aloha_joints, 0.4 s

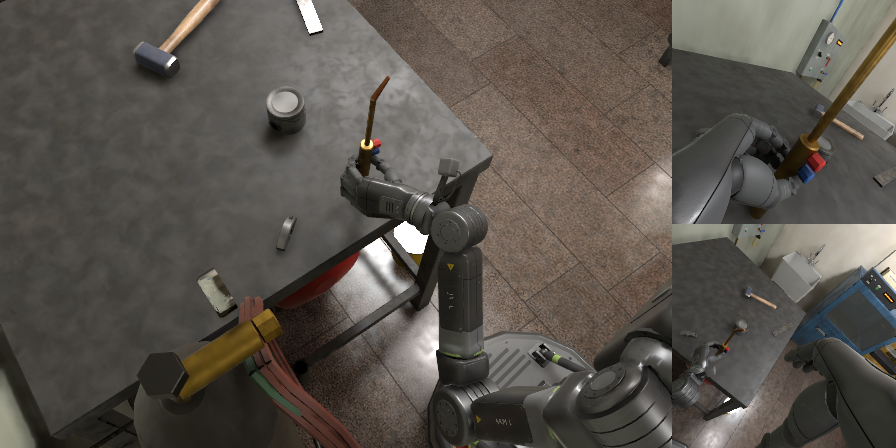R joints 149 5 -73 65 103 -115 66, 303 21 1538, 0 0 -100, 100 0 0, 96, tips 15 -12 123, 21 106 124, 4 106 125, -13 107 122, -28 104 102. L joints 20 12 -27 117 -24 -70 109, 554 132 1074, 78 -45 -43, -53 -85 -8, 16, tips 16 -35 125, 23 -67 124, 3 -65 123, -12 -79 121, -28 -85 109. Torso joints 385. Camera 150 552 2019, 33 -28 -90, -66 -75 -1
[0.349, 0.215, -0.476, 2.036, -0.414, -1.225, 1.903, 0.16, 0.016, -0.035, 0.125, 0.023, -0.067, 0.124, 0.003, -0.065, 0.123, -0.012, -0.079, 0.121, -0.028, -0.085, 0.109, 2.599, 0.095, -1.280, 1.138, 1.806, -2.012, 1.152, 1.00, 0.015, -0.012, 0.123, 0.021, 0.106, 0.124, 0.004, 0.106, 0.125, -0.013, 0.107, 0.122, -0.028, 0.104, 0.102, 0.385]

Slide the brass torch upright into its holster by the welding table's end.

[0.398, 0.219, -0.439, 2.193, -0.467, -1.484, 1.870, 0.01, 0.018, -0.061, 0.114, 0.022, -0.055, 0.120, 0.005, -0.054, 0.118, -0.012, -0.079, 0.121, -0.028, -0.085, 0.109, 2.599, 0.096, -1.280, 1.142, 1.806, -2.011, 1.155, 1.00, 0.015, -0.012, 0.123, 0.021, 0.106, 0.124, 0.004, 0.106, 0.125, -0.013, 0.107, 0.122, -0.028, 0.104, 0.102, 0.386]
